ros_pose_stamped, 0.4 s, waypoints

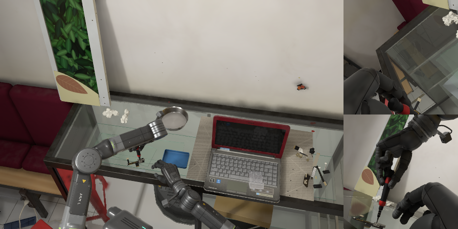R 501 55 51, 39 72 -57, 62 26 74, 20, tips 15 29 125, 24 64 126, 6 64 125, -10 40 66, -21 39 60. L 565 152 115, 4 5 -100, -7 -100 -5, 9, tips 14 -34 125, 24 -58 126, 7 -57 125, -10 -43 56, -22 -42 51. Camera -336 -265 1422, 64 18 -75, 21 -98 -5
right_pose: {position: {x: 0.5010, y: 0.0553, z: 0.0507}, orientation: {x: 0.396, y: 0.792, z: 0.463, w: 0.012}}
right_gripper: {position: 0.0199}
right_thumb: {thumb_x: 0.0148, thumb_y: 0.0293, thumb_z: 0.1246}
right_index: {index_x: 0.0237, index_y: 0.0642, index_z: 0.1256}
right_middle: {middle_x: 0.0061, middle_y: 0.0641, middle_z: 0.1254}
right_ring: {ring_x: -0.0101, ring_y: 0.0402, ring_z: 0.0660}
right_little: {little_x: -0.0214, little_y: 0.0391, little_z: 0.0595}
left_pose: {position: {x: 0.5646, y: 0.1517, z: 0.1150}, orientation: {x: -0.999, y: 0.036, z: -0.020, w: 0.026}}
left_gripper: {position: 0.0091}
left_thumb: {thumb_x: 0.0144, thumb_y: -0.0337, thumb_z: 0.1245}
left_index: {index_x: 0.0243, index_y: -0.0584, index_z: 0.1264}
left_middle: {middle_x: 0.0066, middle_y: -0.0572, middle_z: 0.1252}
left_ring: {ring_x: -0.0101, ring_y: -0.0426, ring_z: 0.0559}
left_little: {little_x: -0.0218, little_y: -0.0418, little_z: 0.0510}

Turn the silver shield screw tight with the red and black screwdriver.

right_pose: {position: {x: 0.5008, y: 0.0553, z: 0.0507}, orientation: {x: 0.397, y: 0.792, z: 0.463, w: 0.012}}
right_gripper: {position: 0.0196}
right_thumb: {thumb_x: 0.0150, thumb_y: 0.0293, thumb_z: 0.1246}
right_middle: {middle_x: 0.0069, middle_y: 0.0640, middle_z: 0.1252}
right_ring: {ring_x: -0.0101, ring_y: 0.0402, ring_z: 0.0666}
right_little: {little_x: -0.0207, little_y: 0.0387, little_z: 0.0596}
left_pose: {position: {x: 0.5626, y: 0.1501, z: 0.1145}, orientation: {x: -0.999, y: 0.035, z: -0.021, w: 0.026}}
left_gripper: {position: 0.0000}
left_thumb: {thumb_x: 0.0178, thumb_y: -0.0501, thumb_z: 0.1194}
left_index: {index_x: 0.0215, index_y: -0.0459, index_z: 0.1216}
left_middle: {middle_x: 0.0063, middle_y: -0.0534, middle_z: 0.1234}
left_little: {little_x: -0.0214, little_y: -0.0417, little_z: 0.0510}
